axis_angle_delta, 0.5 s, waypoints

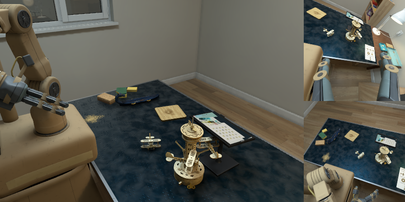R 59 -229 1122, 78 -21 -59, 7 -91 41, 106, tips 0 -63 122, 10 62 123, -10 62 123. Camera -6 -786 1399, 47 76 -46, 85 -53 -1

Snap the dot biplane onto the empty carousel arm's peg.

position: 3.9 1.8 -3.1; rotation: 0.60 0.56 0.57 24.6; gripper: 7.8; thumb: 0.0 1.7 -0.1; index: 0.0 -2.0 -0.1; middle: 0.0 -2.0 -0.1
